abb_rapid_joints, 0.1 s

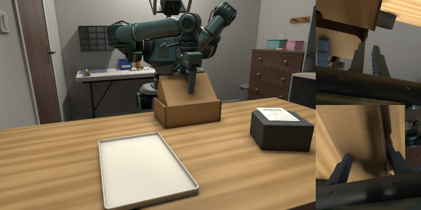R joints 98 19 -89 67 -80 99 -42, 539 -102 128, -9 0 -100, -100 -2 9, 66. L joints 117 -10 -130 122 -145 100 147, 451 -8 112, 98 3 -20, -3 100 -1, 15. Torso joints 305. Base. Camera 1252 -401 288, -92 25 -29, 26 96 -2
T_ROB_R: MoveAbsJ [98.1,19.2,-89.5,67.3,-80.1,99.5,-41.9], vmax, fine, tool0;
T_ROB_R: g_MoveTo 66.0;
T_ROB_L: MoveAbsJ [116.6,-9.7,-130.4,122.1,-144.6,100.1,147.1], vmax, fine, tool0;
T_ROB_L: g_MoveTo 15.1;
Set_torso [304.8];
Set_base [0.0,0.0,0.0];

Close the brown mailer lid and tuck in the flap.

T_ROB_R: MoveAbsJ [98.3,24.2,-91.6,79.0,-84.4,91.9,-36.1], vmax, fine, tool0;
T_ROB_R: g_MoveTo 65.5;
T_ROB_L: MoveAbsJ [119.1,-6.6,-130.5,128.3,-144.5,101.8,148.8], vmax, fine, tool0;
Set_base [0.1,-0.3,0.0];
